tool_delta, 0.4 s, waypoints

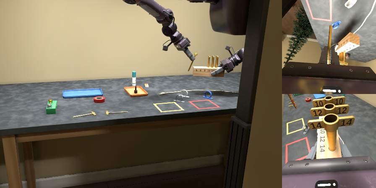R 437 402 1705, -84 53 6, 7 1 100, 50. L 293 302 1615, 65 76 -1, -17 15 97, 7. Base. Camera 543, 1 31 95, 100 -2 0

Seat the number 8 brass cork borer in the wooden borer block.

R501500499500500500490 L423578521510455529493 B500500500
